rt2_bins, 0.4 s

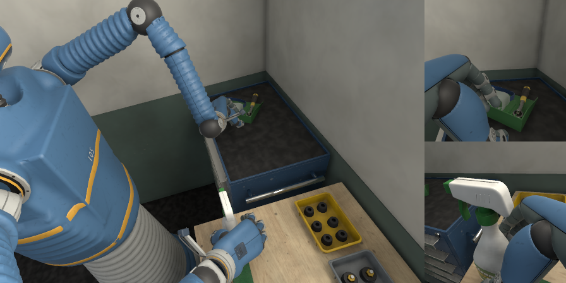R 532 -253 39, -9 61 -79, 99 15 0, 84, tips 27 20 198, 37 130 200, 7 129 200, -22 131 194. L 712 236 113, 54 29 -79, 12 -95 -27, 52, tips 27 -37 197, 37 -113 199, 7 -116 199, -22 -142 193. Camera 493 -647 849, 6 72 -69, 96 -23 -15

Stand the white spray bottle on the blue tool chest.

0 128 128 128 128 128 128 116 128 128 128 128 128 128 128 128 128 128 128 128 120 157 132 135 131 186 151 127 132 129 128 125 128 128 126 128 128 143 128
